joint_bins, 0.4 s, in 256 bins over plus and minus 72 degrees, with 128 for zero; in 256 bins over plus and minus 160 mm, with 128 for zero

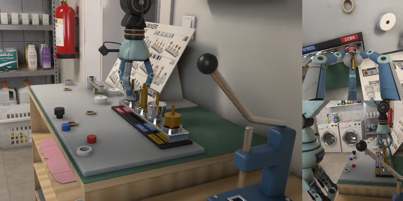R joints 2 43 75 0 54 -51, 594 -24 84, 1 0 -100, 66 75 0, 43, tips 0 -30 146, 26 15 146, -25 14 146. Torso joints 285. Base. Camera 239 -889 325, 42 86 -28, 91 -42 5

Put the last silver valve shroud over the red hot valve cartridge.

128 129 128 128 128 128 90 128 114 132 143 137 133 113 138 133 128 128 128 128
